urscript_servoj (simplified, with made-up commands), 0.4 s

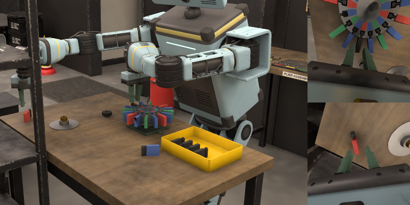R joints 103 35 -78 45 81 -90 143, 647 -394 76, 0 1 -100, -73 69 1, 34. L joints 107 -7 -89 104 85 -93 22, 296 -118 103, 0 -1 -100, 100 3 0, 22. Torso joints 444. Base. Camera 1363 1268 682, -61 -72 -32, -77 64 2
right: servoj([1.8062, 0.6083, -1.3677, 0.7867, 1.4090, -1.5649, 2.4920])
right: rq_move(177)
left: servoj([1.8590, -0.1238, -1.5528, 1.8144, 1.4792, -1.6162, 0.3923])
left: rq_move(205)
set_torso([0.444])
set_base([0.000, 0.000, 0.0000])

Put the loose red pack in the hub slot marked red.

right: servoj([1.8007, 0.5939, -1.3676, 0.7571, 1.4016, -1.5488, 2.4844])
left: servoj([1.8578, -0.1220, -1.5518, 1.8156, 1.4778, -1.6147, 0.3894])
